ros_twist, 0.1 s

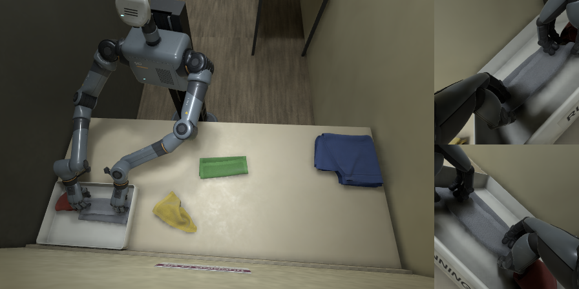R 751 -230 35, 8 4 -100, 93 35 9, 28, tips 17 25 124, 26 69 125, 6 69 124, -15 69 121. L 716 -48 32, 9 0 -100, -100 -1 -9, 30, tips 17 -25 124, 26 -72 125, 6 -71 125, -15 -69 121. Base. Camera 751 500 1196, -36 -13 -92, -25 97 -4

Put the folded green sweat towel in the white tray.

right_twist: {linear: {x: 0.001, y: -0.001, z: 0.010}, angular: {x: 0.00, y: 0.00, z: 0.00}}
right_gripper: {position: 0.035}
right_thumb: {thumb_x: -0.001, thumb_y: -0.015, thumb_z: 0.000}
right_index: {index_x: 0.001, index_y: 0.014, index_z: 0.000}
right_middle: {middle_x: 0.000, middle_y: 0.011, middle_z: 0.000}
right_ring: {ring_x: 0.002, ring_y: 0.017, ring_z: 0.001}
left_twist: {linear: {x: 0.004, y: -0.003, z: 0.006}, angular: {x: 0.00, y: 0.00, z: 0.00}}
left_gripper: {position: 0.035}
left_thumb: {thumb_x: 0.000, thumb_y: 0.017, thumb_z: 0.000}
left_index: {index_x: -0.005, index_y: -0.010, index_z: 0.001}
left_middle: {middle_x: 0.000, middle_y: -0.016, middle_z: 0.000}
left_ring: {ring_x: -0.001, ring_y: -0.021, ring_z: 0.000}
cmd_vel: {linear: {x: 0.000, y: 0.000}, angular: {z: 0.00}}
